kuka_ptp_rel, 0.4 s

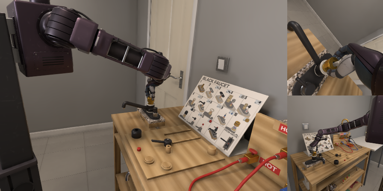R joints 66 26 -81 67 96 -50 -50, 564 -34 143, 5 -1 -100, 21 98 0, 35, tips 12 16 104, 18 63 105, 3 64 106, -11 58 102, -23 59 91. Torso joints 835. Base. Camera -127 -720 474, 64 70 -31, 74 -67 3

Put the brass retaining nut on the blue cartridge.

PTP_REL {A1 -1.04, A2 -0.73, A3 0.21, A4 -1.53, A5 0.02, A6 0.54, A7 -1.34}
GRIP(20.1)
